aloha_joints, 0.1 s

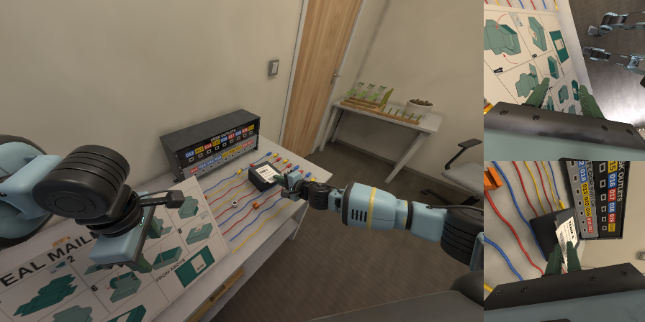R joints 76 52 -85 92 -9 -17 -5, 638 -241 869, 83 38 -40, 37 16 92, 10. L joints 117 44 -89 134 98 -91 -1, 334 155 1029, 0 0 -100, -100 2 0, 56. Torso joints 458. Base. Camera 166 -13 1385, 76 -12 -64, -15 -99 0
[2.044, 0.772, -1.554, 2.338, 1.703, -1.580, -0.024, 0.51, 1.335, 0.900, -1.488, 1.597, -0.162, -0.303, -0.092, 0.09, 0.458, 0.000, 0.000, 0.000]

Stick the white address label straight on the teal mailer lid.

[2.044, 0.772, -1.555, 2.338, 1.703, -1.580, -0.024, 0.51, 1.335, 0.900, -1.488, 1.597, -0.161, -0.303, -0.092, 0.00, 0.458, 0.000, 0.000, 0.000]
